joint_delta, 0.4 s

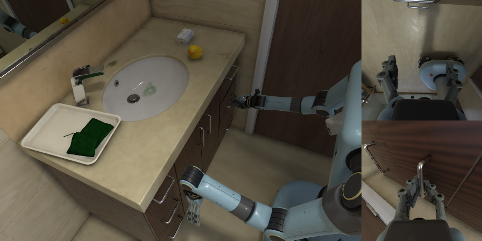R joints 20 18 55 -22 -13 -55, 603 -479 105, 78 -30 -54, 56 -2 83, 7. L joints 27 0 91 0 -115 0, 477 241 221, -13 0 -99, 0 -100 0, 104. Torso joints 236. Camera 282 602 1241, 36 -55 -76, -89 -46 -9

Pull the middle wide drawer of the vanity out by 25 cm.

R348528661453470588493 L499500501500500499500
